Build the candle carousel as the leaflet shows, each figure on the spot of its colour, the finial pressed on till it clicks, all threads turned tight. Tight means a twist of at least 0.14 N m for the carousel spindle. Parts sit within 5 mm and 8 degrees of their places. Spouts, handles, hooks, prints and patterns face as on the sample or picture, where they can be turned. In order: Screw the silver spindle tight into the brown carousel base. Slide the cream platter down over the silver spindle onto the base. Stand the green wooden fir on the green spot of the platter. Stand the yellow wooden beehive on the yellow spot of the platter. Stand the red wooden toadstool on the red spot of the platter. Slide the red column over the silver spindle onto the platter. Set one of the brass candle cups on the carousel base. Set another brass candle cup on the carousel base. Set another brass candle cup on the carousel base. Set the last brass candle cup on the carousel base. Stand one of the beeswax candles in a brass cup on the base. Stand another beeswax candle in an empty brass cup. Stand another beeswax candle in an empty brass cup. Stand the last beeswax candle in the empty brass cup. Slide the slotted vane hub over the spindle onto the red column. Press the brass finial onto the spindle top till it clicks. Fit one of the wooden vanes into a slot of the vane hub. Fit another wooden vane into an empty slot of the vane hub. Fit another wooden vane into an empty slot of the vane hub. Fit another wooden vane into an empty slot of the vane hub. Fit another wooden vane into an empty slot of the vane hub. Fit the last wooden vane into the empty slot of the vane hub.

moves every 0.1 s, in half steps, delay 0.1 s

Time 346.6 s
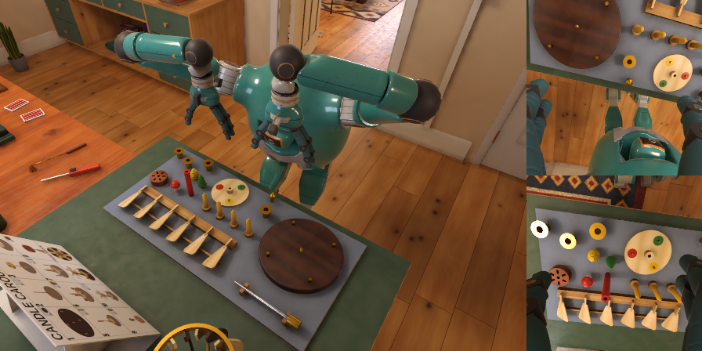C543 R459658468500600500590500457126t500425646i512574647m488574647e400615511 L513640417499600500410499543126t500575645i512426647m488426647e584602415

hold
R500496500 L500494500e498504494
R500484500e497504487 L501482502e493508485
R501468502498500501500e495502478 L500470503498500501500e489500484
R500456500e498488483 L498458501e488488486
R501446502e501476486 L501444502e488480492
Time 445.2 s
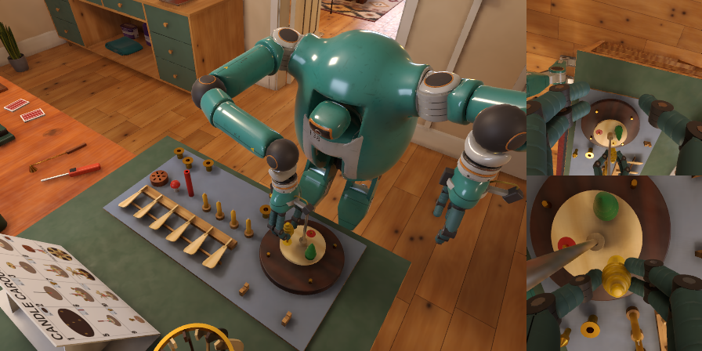C543 R517684390510599490429500429021t500481645i512518646m488519646e465622455 L590636358500600500456500410050t500534645i512467647m488467647e657597383

R500500500499500501500
hold
hold
R500506500503500506500
R500512500506500511500
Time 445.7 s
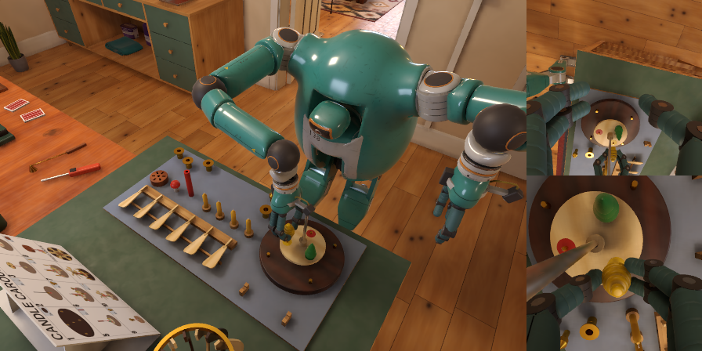C543 R517684390508599490429499429021t500481645i512518646m488519646e466622454 L590636358500600500457500410050t500534645i512467647m488467647e657597383

R500514500506500514500
R500516500506500514500
R500516500503500508500
R500516500
R500518500
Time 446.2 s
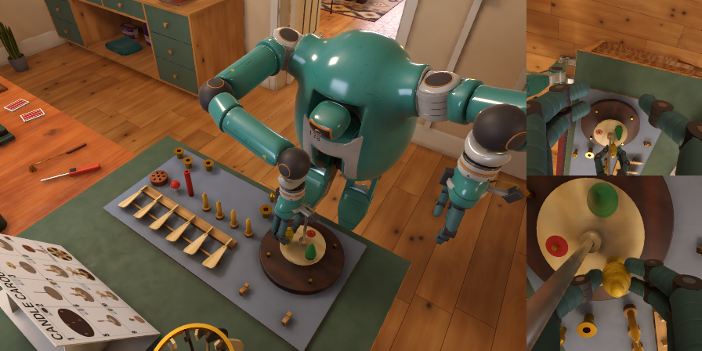C543 R516688390499600494429495429021t500481645i512518646m488519646e470621451 L590636358500600500457500410050t500534645i512467647m488467647e657597383

R500518500
hold
R500504500
hold
hold
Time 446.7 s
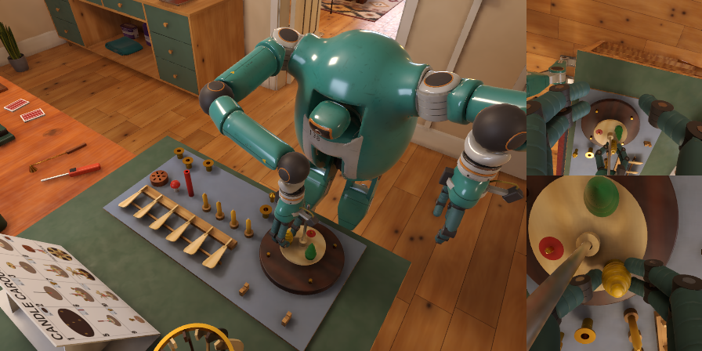C543 R516691390499600494430495429021t500481645i512518646m488519646e470623451 L590636358500600500457500410050t500534645i512467647m488467647e657597383

R500500500t500505498i500496499m500495498
R500498500t500502500i500499500m500498500
Rt500499500i500501500m500501500
Rt500498500i500502500m500502500
Rt500497500i500503500m500503500
Rt500496500i500504500m500504500
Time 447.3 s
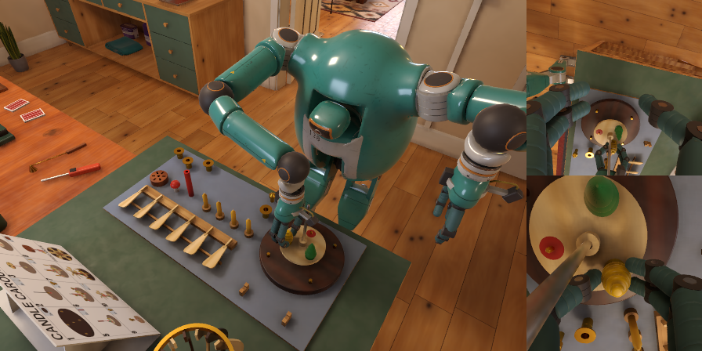C543 R516691390499600494430495429025t500479645i512520646m488521647e470623451 L590636358500600500457500410050t500534645i512467647m488467647e657597383

Rt500494500i500507500m500506500
Rt500494500m500505500
hold
Ri500502500
hold
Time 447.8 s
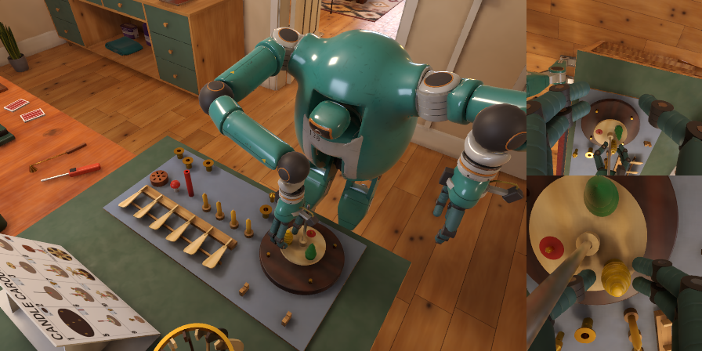C543 R516691390499600494430495429039t500471645i512527646m488527647e470623451 L590636358500600500457500410050t500534645i512467647m488467647e657597383

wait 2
R500476500
R499452501t500499500i500502500m500502500
R489442509500498503500
R473444519501494501500
R447464537503488503500e457470539
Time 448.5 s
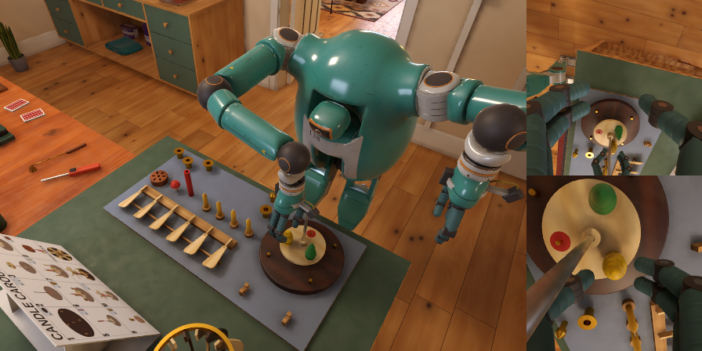C543 R515681391498600494430495428041t500470645i512529646m488529647e467617453 L590636358500600500457500410050t500534645i512467647m488467647e657597383

R423486553504484504500e440480556
R412496562504480504500e434490567
R412502565506480503500e439496571
R413498560504480504500e444492574
R413500560504480504500e450492577
